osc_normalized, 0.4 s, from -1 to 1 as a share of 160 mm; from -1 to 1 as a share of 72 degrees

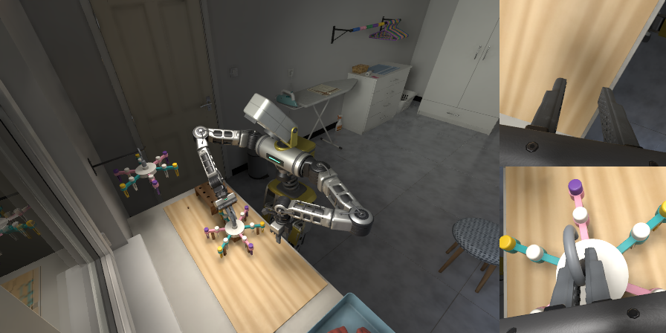R 382 -35 161, 8 68 -73, 99 -12 -1, 7. L 309 229 182, 0 0 -100, -100 -6 0, 36. Base. Camera 855 688 1113, -52 -62 -59, -74 67 -6

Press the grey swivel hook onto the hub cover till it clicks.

[-0.003, 0.000, -0.072, 0.002, -0.004, 0.001, 1.00, 0.000, 0.000, 0.000, 0.000, 0.000, 0.000, 0.34, 0.000, 0.000, 0.000]
